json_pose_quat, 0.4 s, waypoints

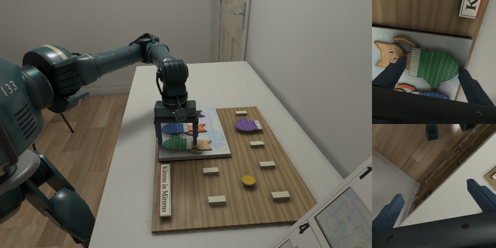R 312 -163 1133, 0 0 -100, 0 100 0, 110. L 351 342 844, 0 1 -100, -88 -48 0, 91. Base. Camera 708 -182 1290, -45 72 -53, 86 51 -3
{"right": {"position": [0.312, -0.163, 1.133], "rotation": [0.000, 0.000, -1.000, 0.000], "gripper": 0.110}, "left": {"position": [0.351, 0.342, 0.844], "rotation": [0.003, -0.861, 0.509, 0.000], "gripper": 0.091}, "base": [0.000, 0.000, 0.000]}

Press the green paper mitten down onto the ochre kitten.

{"left": {"position": [0.338, 0.334, 0.847], "rotation": [0.004, -0.862, 0.507, 0.000]}}
